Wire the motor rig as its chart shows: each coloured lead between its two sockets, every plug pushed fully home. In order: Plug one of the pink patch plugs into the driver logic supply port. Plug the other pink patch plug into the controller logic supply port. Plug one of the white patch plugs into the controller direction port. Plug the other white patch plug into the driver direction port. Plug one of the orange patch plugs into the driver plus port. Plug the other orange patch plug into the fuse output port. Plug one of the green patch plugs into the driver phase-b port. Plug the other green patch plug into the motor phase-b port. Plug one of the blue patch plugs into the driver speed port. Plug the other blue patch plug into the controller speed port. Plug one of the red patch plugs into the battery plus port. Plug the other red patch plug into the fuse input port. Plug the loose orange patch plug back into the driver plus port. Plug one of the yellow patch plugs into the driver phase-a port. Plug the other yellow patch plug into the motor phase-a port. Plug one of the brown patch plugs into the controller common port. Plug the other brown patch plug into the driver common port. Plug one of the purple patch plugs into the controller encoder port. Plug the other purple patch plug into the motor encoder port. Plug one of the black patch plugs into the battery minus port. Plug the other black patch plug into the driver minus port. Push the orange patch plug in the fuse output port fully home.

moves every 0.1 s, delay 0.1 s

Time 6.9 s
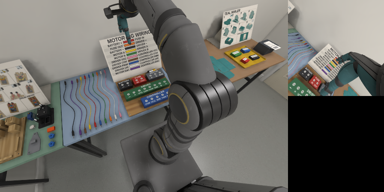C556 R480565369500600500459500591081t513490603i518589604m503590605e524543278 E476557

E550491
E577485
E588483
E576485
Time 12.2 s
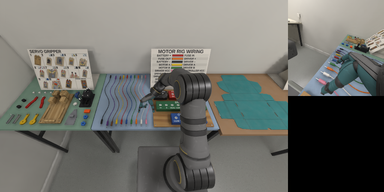C552 R505650341500586448400500500046t513498604i513575603m505537562e537561308 E500552

R501512498t500512487i500492488
R501512498t500510490i500490493
R501513498t501511494i501490496
R501513498t501511498i501490499
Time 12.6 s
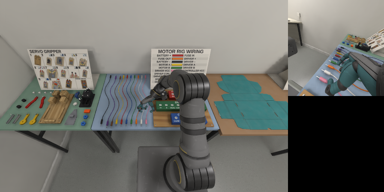C552 R505653340500586448400500500028t513510592i513566592m505537562e537562309 E500552

R501513498t501506499i501495500
R501512498t500502500i501495500
R501512498500499500500
R501512498
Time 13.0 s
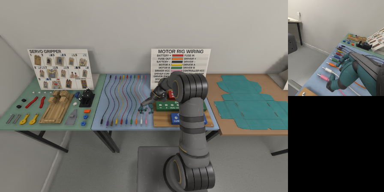C552 R505658340500586448400500500017t514518591i514558591m505537562e537565311 E500552

R501513498t500503500i500499500
R501513498
R501512498t501504500
R501512498t500503499i500495499m500500499
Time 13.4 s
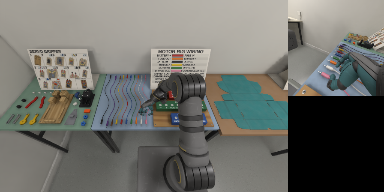C552 R505662339501586448400500499014t514521591i515557591m505537562e537567313 E500552

R501512498t500501500i499500500m500499500
R501513498t500503499i500496499
R501512498t500500501i500502500m500500501
R501512498
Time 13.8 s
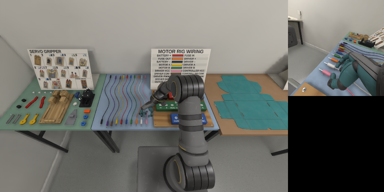C552 R505666338501586448400500499009t514523590i515554591m505536562e537569315 E500552

R501509498
Rt500499500i500501501
hold
hold
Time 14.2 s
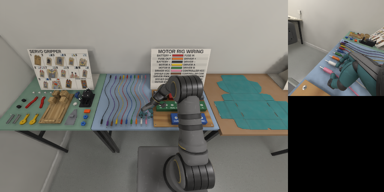C552 R506668338501586448400500499012t514522591i515557592m505537563e537570315 E500552

hold
R502501492500501500500
R503502486
R503503485500502500500
R503504491
